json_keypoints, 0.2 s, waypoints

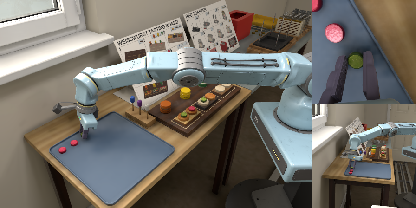R 828 -21 29, 24 12 -96, 45 -89 0, 24. Camera 586 703 647, -3 -82 -57, -100 3 0
{"arm": {"points": [798.7, -35.1, 144.4, 818.0, -0.8, 28.9, 837.9, -40.6, 29.0]}}

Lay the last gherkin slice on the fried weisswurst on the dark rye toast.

{"arm": {"points": [792.1, -38.0, 160.4, 811.4, -3.7, 44.9, 831.2, -43.3, 45.0]}}
